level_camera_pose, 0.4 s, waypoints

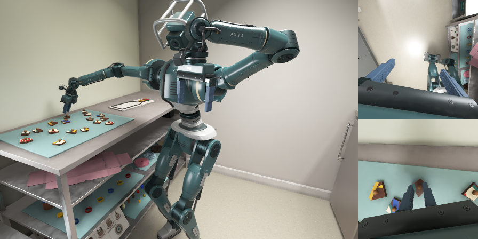R -760 414 1338, -40 92 5, 11 0 99, 22. L 48 156 614, 0 100 0, -65 0 76, 110. Base. Camera 1335, 1 32 95, 100 -3 0
R310604585460592505511500599022 L512539404500600500435500576110 B500500500

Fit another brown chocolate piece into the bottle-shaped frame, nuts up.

R310610585460592504511500599022
